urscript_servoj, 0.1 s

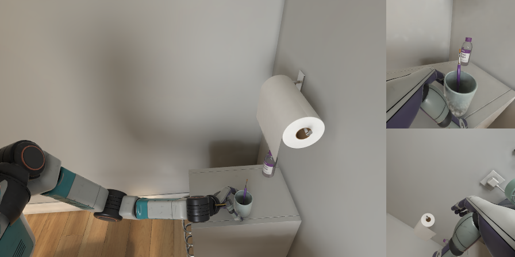R joints 62 62 -48 108 125 -14 45, 616 -135 995, 7 100 6, 100 -7 -4, 93, tips 15 -10 122, 21 103 119, 4 105 123, -13 105 119, -28 102 98. L joints 31 13 -15 91 -26 -75 112, 677 274 645, 66 -9 -74, -14 -99 0, 88, tips 16 3 122, 23 -102 120, 6 -99 123, -8 -31 78, -18 -32 71. Torso joints 225. Camera 518 -248 1461, 1 77 -63, 100 -5 -5
servoj([1.0876, 1.0768, -0.8448, 1.8789, 2.1818, -0.2507, 0.7910]) # right
rq_move(0) # right
set_thumb([0.015, -0.010, 0.122]) # right
set_index([0.021, 0.103, 0.119]) # right
set_middle([0.004, 0.105, 0.123]) # right
set_ring([-0.013, 0.105, 0.119]) # right
set_little([-0.028, 0.102, 0.098]) # right
servoj([0.5458, 0.2281, -0.2700, 1.5839, -0.4530, -1.3046, 1.9502]) # left
rq_move(13) # left
set_thumb([0.016, 0.003, 0.122]) # left
set_index([0.023, -0.102, 0.120]) # left
set_middle([0.006, -0.099, 0.123]) # left
set_ring([-0.008, -0.031, 0.078]) # left
set_little([-0.018, -0.032, 0.071]) # left
set_torso([0.225])

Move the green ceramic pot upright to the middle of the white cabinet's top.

servoj([1.0865, 1.0763, -0.8434, 1.8786, 2.1826, -0.2514, 0.7900]) # right
servoj([0.5565, 0.2235, -0.2699, 1.5635, -0.4549, -1.2961, 1.9516]) # left
rq_move(27) # left
set_thumb([0.015, 0.000, 0.123]) # left
set_middle([0.006, -0.096, 0.123]) # left
set_ring([-0.008, -0.032, 0.077]) # left
set_little([-0.018, -0.032, 0.070]) # left
